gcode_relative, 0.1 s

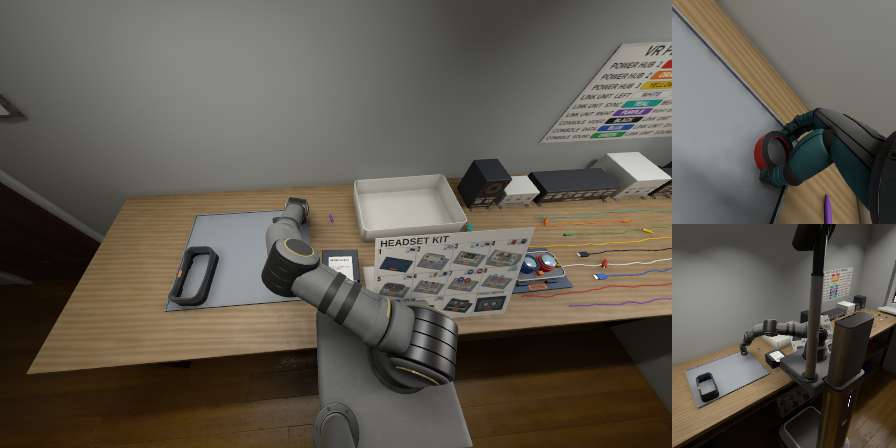R 574 248 802, 1 1 -100, 100 2 1, 48, tips 13 9 105, 18 70 105, 3 69 105. Base. Head -5 55. Camera 12 153 1543, 57 -5 -82, -9 -100 0

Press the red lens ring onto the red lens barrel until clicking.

G91 G1 X0.0 Y0.0 Z16.7 A0.0 B0.0 C0.0 S33.7
